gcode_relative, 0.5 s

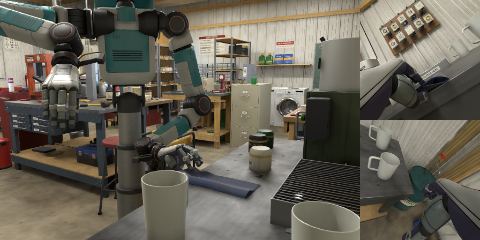R 516 -154 222, 0 0 -100, 100 0 0, 93, tips 15 -10 122, 21 103 119, 4 105 123, -13 105 119, -28 101 98. L 362 170 18, 65 46 -61, -43 -44 -79, 20, tips 17 -36 121, 22 -60 121, 4 -82 123, -13 -84 120, -27 -83 106. Camera 1222 -47 331, -96 21 -16, 21 98 -1

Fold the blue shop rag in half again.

T2 G91 G1 X0.0 Y0.0 Z0.0 A0.0 B0.0 C0.0 S0.0
T2 M100 (thumb) 1.7 -5.2 -0.8
T2 M100 (index) -0.4 4.6 -1.3
T2 M100 (middle) 0.0 -2.8 0.3
T2 M100 (ring) 0.0 -0.9 -1.1
T2 M100 (little) -1.0 -4.3 -0.6
